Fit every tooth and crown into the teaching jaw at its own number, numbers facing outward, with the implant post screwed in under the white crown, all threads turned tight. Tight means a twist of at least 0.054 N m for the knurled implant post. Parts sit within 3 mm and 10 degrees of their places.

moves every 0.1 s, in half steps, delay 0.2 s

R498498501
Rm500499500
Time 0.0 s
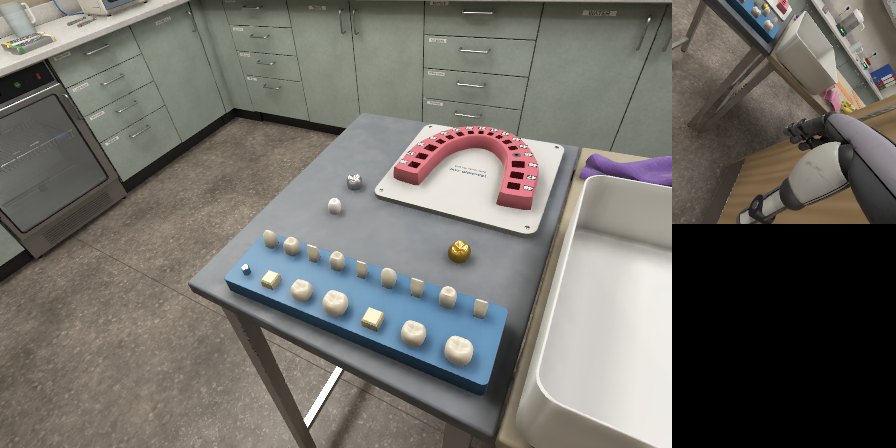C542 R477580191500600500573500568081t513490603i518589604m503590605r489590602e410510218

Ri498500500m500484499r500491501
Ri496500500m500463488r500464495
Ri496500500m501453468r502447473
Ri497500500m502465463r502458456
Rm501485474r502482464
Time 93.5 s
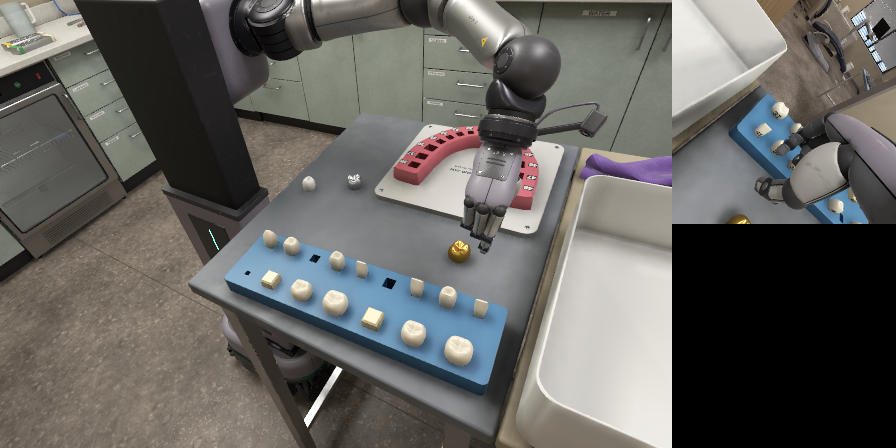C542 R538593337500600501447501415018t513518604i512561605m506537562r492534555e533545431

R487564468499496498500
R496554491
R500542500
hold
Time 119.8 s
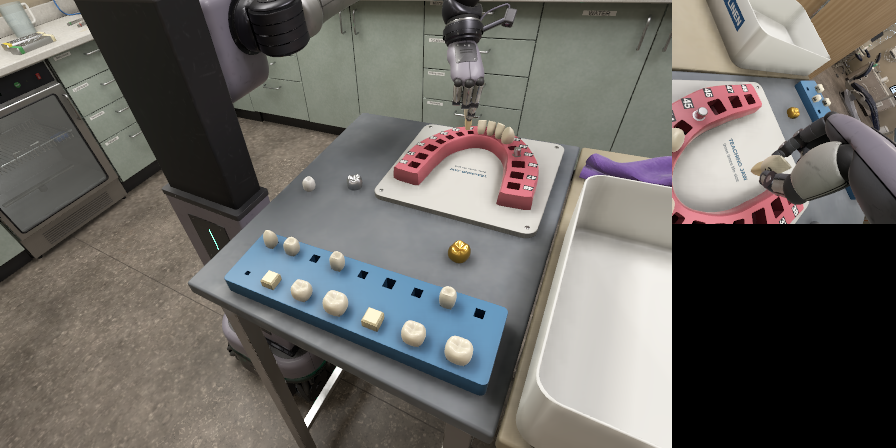C542 R551588416500600500489500401006t513525604i514550605m506537553r492536547e516545505

R514546537
R505546514
R500536503
R498520501
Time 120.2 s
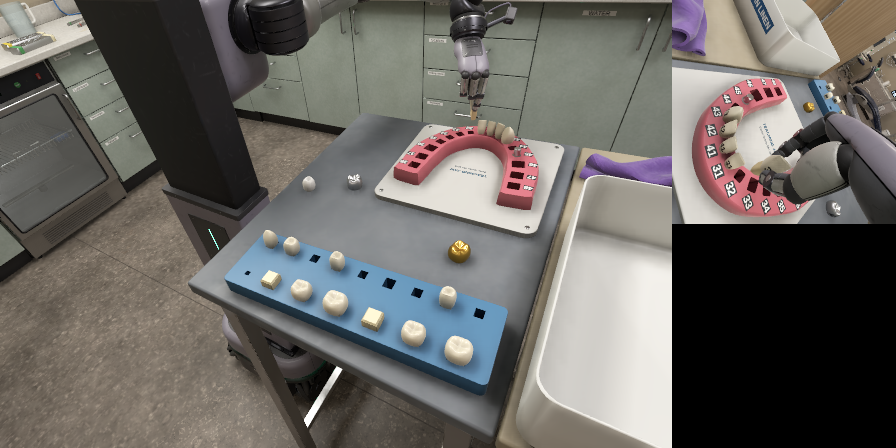C542 R557593429500600499492499400006t513525604i514550605m506537553r491536547e510550511

hold
hold
hold
hold
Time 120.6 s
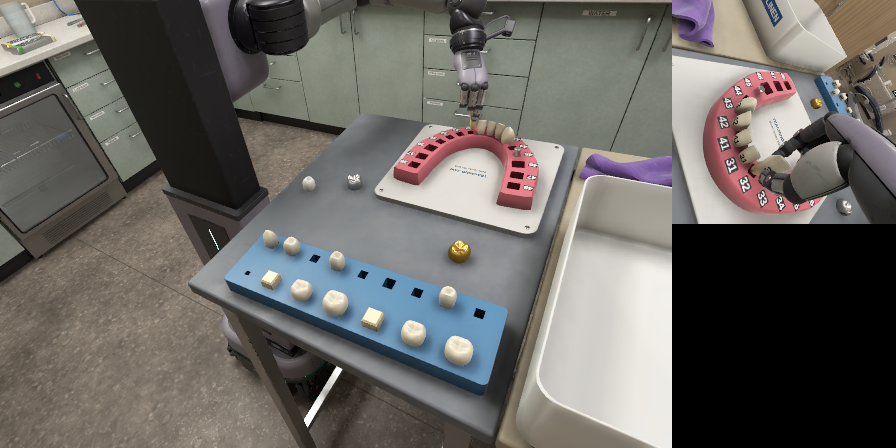C542 R557598430500600500491500400006t513525604i514550605m506537553r491537547e510552511

hold
R496498498500498500500
hold
hold
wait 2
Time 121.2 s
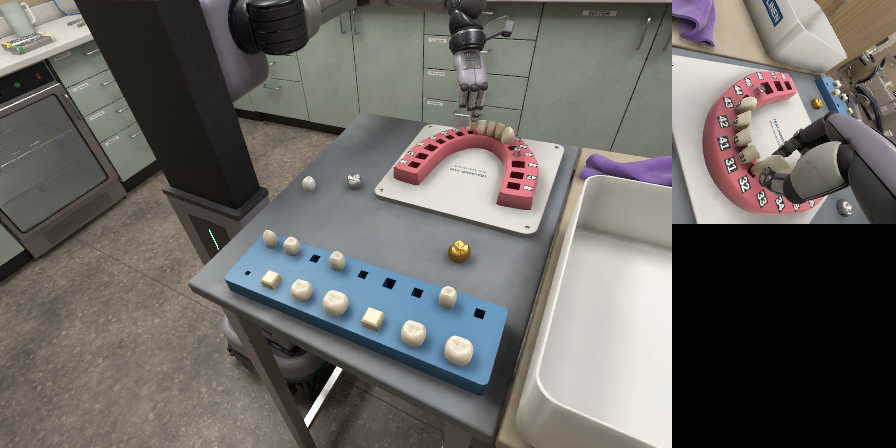C542 R557598429500600500492500400006t513525604i514550605m506537553r491537547e510552511

R498500497502502499500
R498502497503502500500
R495502496
R495504496503502500500
R496506498
R497510500
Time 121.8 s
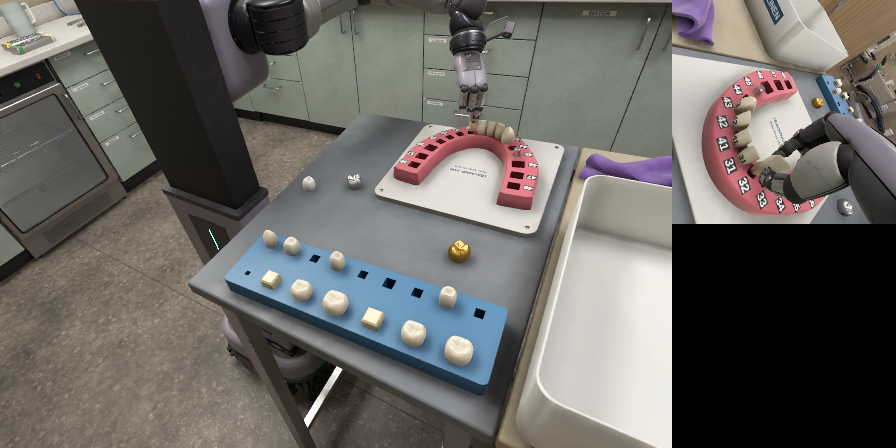C542 R557599429500600501492501400006t513525604i514550605m506537553r491537547e510551511

R497516500
R497520500
R497522500
R498524501e500516500
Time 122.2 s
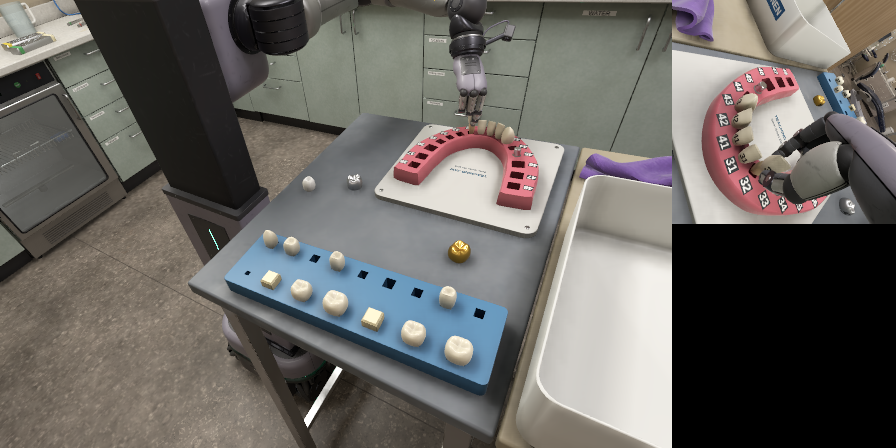C542 R557600429500600502491502400006t513525604i514550605m506537553r491537547e511551510

R498522501e500516500
R498518501e500514500
Re500508500
hold
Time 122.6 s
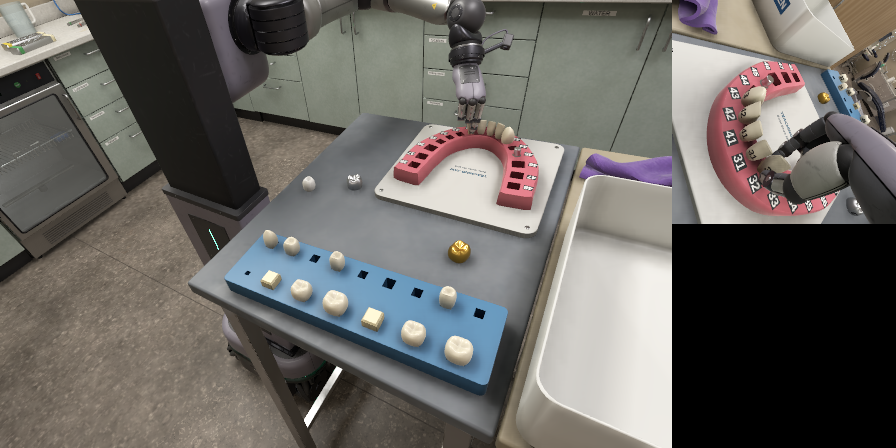C542 R557605429500600502491502400006t513525604i514550605m506537553r491537547e511554510

hold
hold
Rt501506499i500495499
R497498500t500499500i500499500
R497496500t500498500i500501500
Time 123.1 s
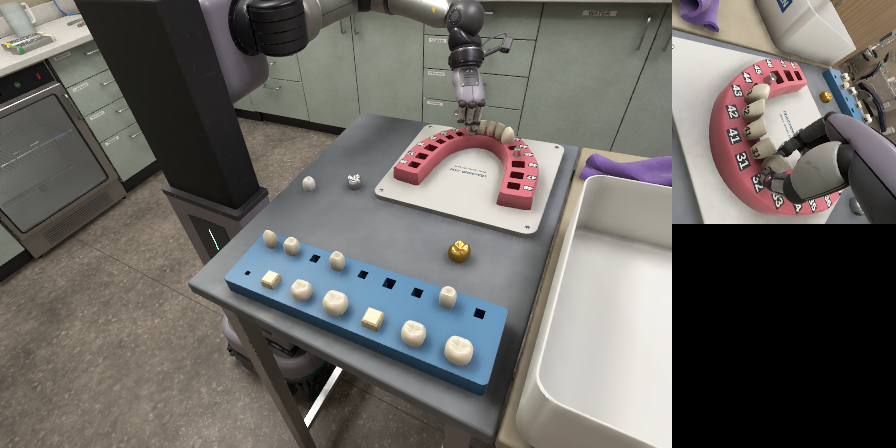C542 R557606429500600502491502400006t513525604i514550605m506537553r491537547e511555510

R497494500t500497500i500502500
R498488501t500497500i500504500
R498478501t500493500i500510500m500500502r500499502
R496460498i500510500m500498503r500499504
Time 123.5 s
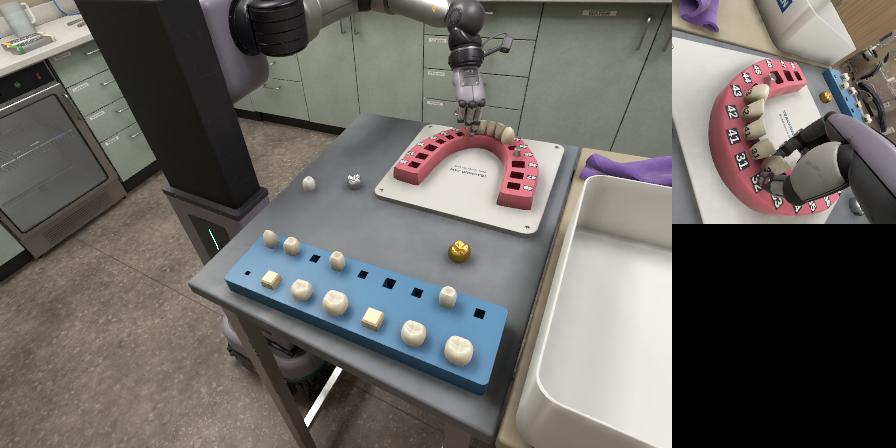C542 R557605428500600502491502400010t513522604i513552606m506537553r491537547e511554510

R491448491m500499506r500499504
R477444470500502500500i499503500m500499506r500499504e512476489
R459450445500504500500m500500505r501499504
R441462419500506500500m500501503
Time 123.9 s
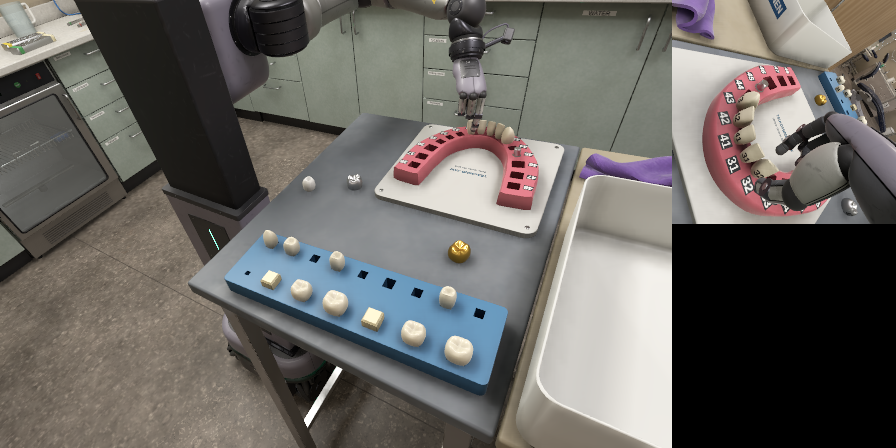C542 R556600428500600502491502400020t513516604i513562606m506536556r491535551e511551510

R427476402500508500500i500501500r500499502
R418486394500510500500e549468448
R413492393498510501500t499500500m500500501r500500501e552472439
R407496395498512501500e554476431
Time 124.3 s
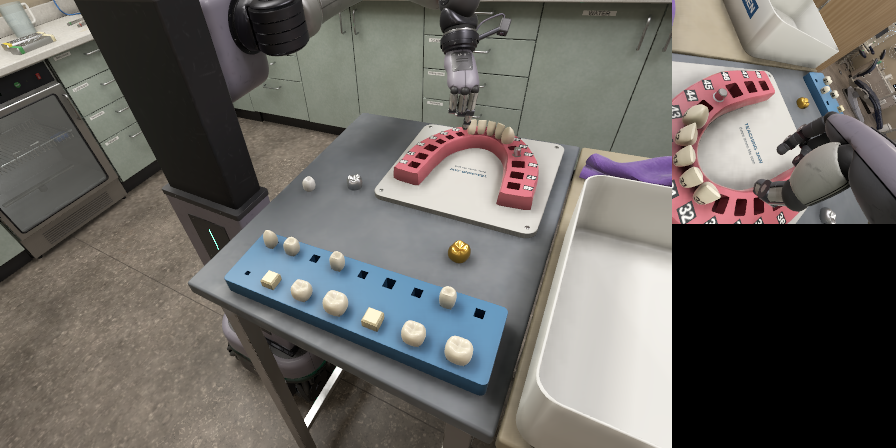C542 R549593417500600502488502401022t513515604i513563606m506536562r492534554e515546506

R402498398498516501500e554476423
R398500403497518500500e551476416
R394498408497520500500e547480411
R387498415497522500500
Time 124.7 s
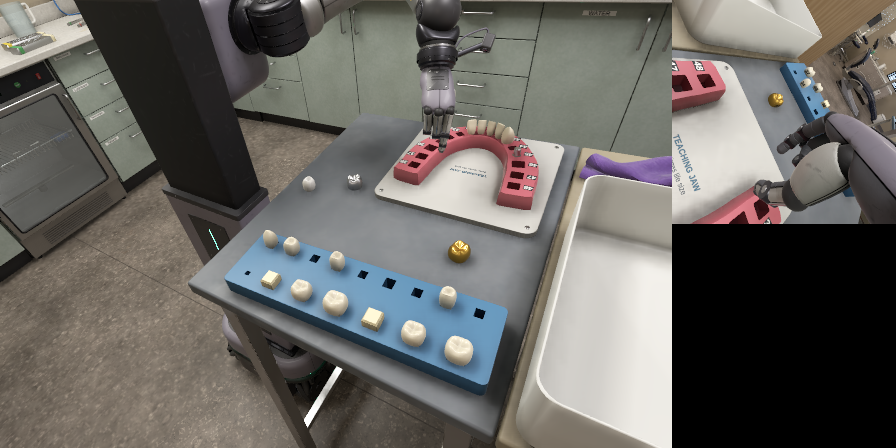C542 R534593399500600502481502402022t512515604i513563606m506536562r492534555e524541495

R382498422498524501500
R377498430498524501500
R375500436498522501500
R371500444497520500500e520496389
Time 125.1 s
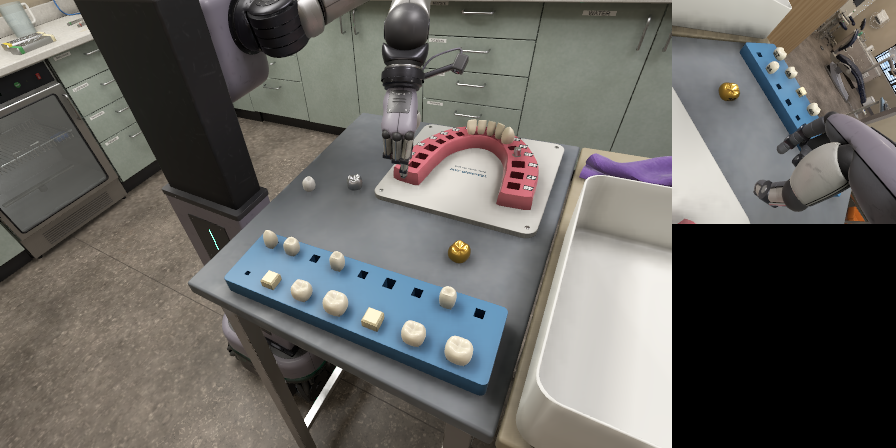C542 R516592384500600501469501405022t512515604i513563606m506536562r492534555e532537479

R368500451497518500500
R365498458498514501500
R364500463500512500500
R362506467498510501500
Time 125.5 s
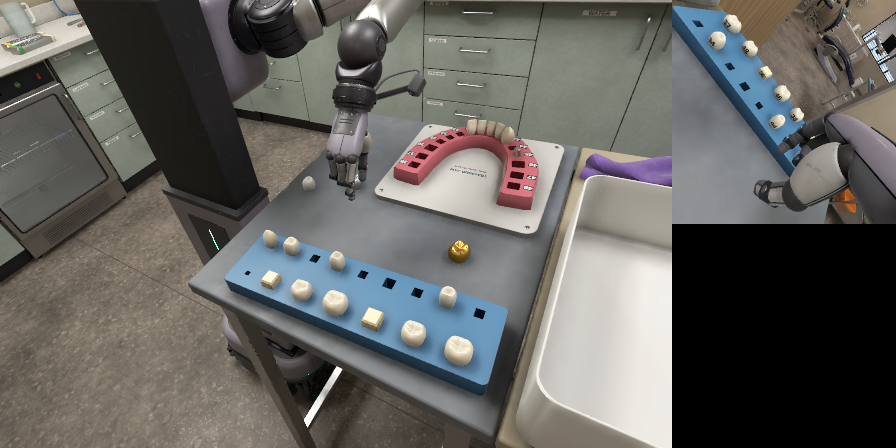C542 R495593373500600501458501409022t512515604i513563606m506536562r492534555e536535461

R367514471498508501500
R382530478498506501500
R405544483
R440556491
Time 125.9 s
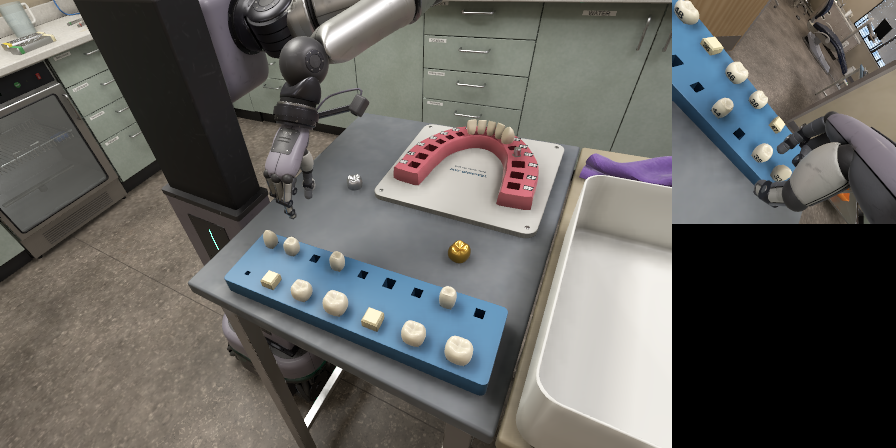C542 R472594367500600501452501412022t512515604i513563606m506536562r492534555e535539439

R471560496
R490552502
R498538504
R500522503
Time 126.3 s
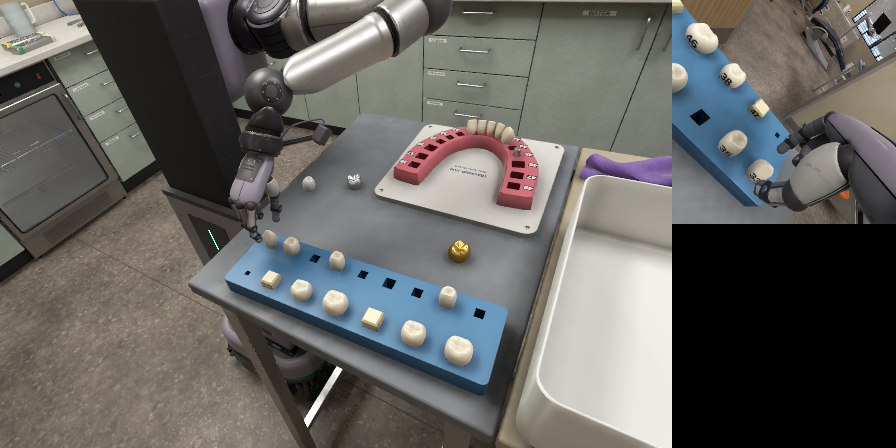C542 R460602364500600501451500413022t512515604i513563606m506536562r492534555e531545425

R500510503
hold
hold
hold
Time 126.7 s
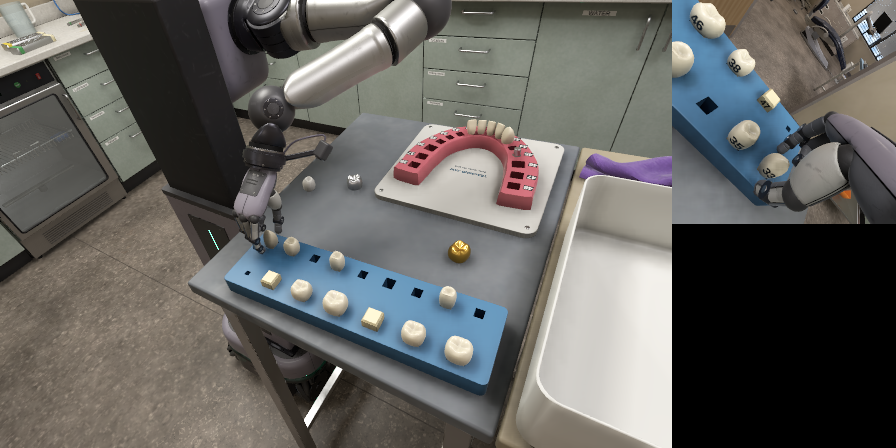C542 R460607365500600500451500413022t512515604i513563606m506536562r492534555e530546424

hold
hold
R501498504
hold
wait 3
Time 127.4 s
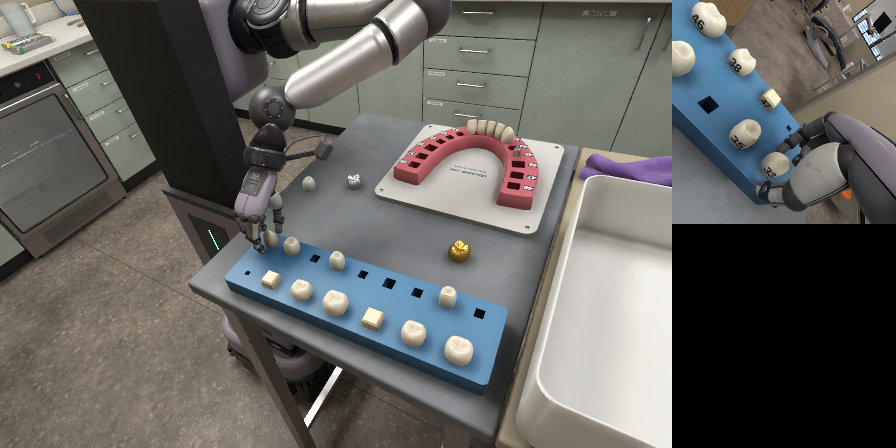C542 R460608365500600500451500413022t512515604i513563606m506536562r492534555e530546424

R500500503t500505500i500494499
R498500501499502498500
Ri500495500
R498500501t500504500i500496500
R500500503500500500500i500496500
Rt500504500i500495500
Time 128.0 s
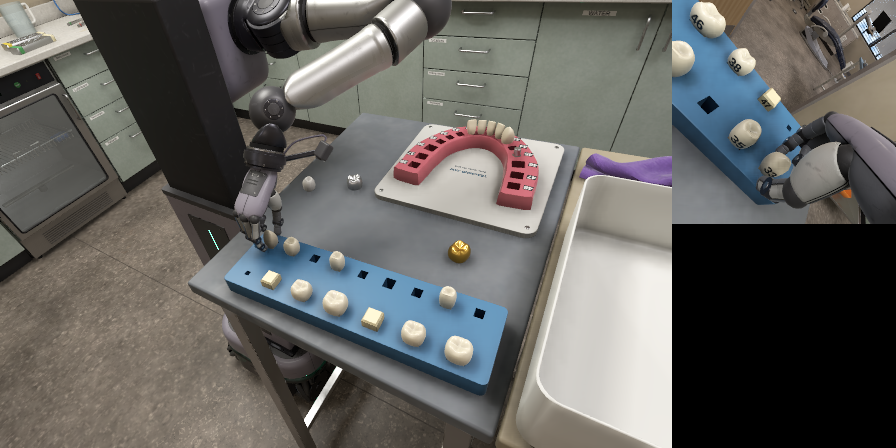C542 R460608365500600500450500413015t512520604i513558605m506536562r492534555e530546424

Rt500504500i500496500
Rt500502500i500501500
Rt501503499i501496499
R500498503t501507498i501491498m500500498r500500498
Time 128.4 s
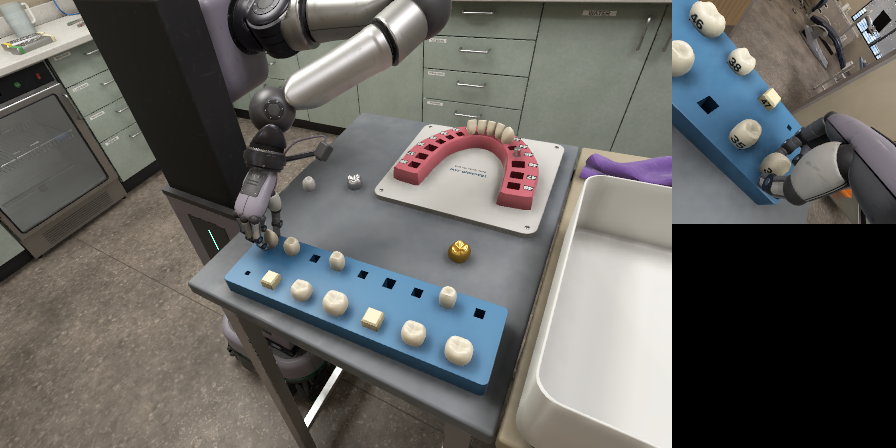C542 R460608365500600500450500413010t512523605i513554606m506536562r492534555e530546424

R500490503t501510497i502488496m500500497
R500478503r500500497
R500462503t501511497i502489496m500500497
R502444503i501489497r500500498
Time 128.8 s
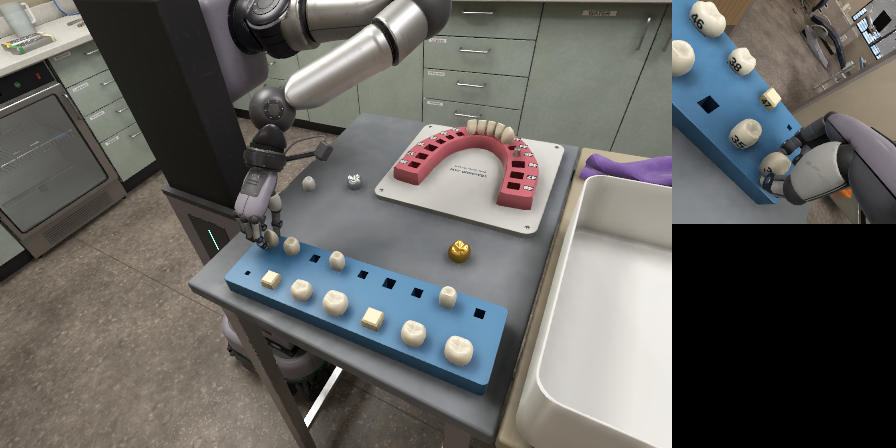C542 R460608365500600500451500413009t513524604i513553605m506537561r492534554e530546424

R515428504500498500500m500500497r500500498
R533418509500496500500
R566424517500492500500m500500497r500500498
R595438524500490500500
